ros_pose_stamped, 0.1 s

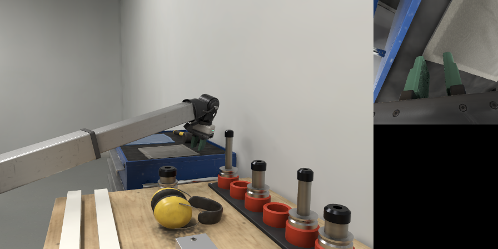R 1092 464 101, -17 20 -97, -67 69 26, 24. Camera 652 -732 369, 31 94 -14, 95 -31 0
pose: {position: {x: 1.0920, y: 0.4637, z: 0.1011}, orientation: {x: 0.370, y: -0.920, z: -0.124, w: 0.042}}
gripper: {position: 0.0236}

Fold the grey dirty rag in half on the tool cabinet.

pose: {position: {x: 1.0725, y: 0.4971, z: 0.1076}, orientation: {x: 0.303, y: -0.947, z: -0.101, w: 0.033}}
gripper: {position: 0.0286}
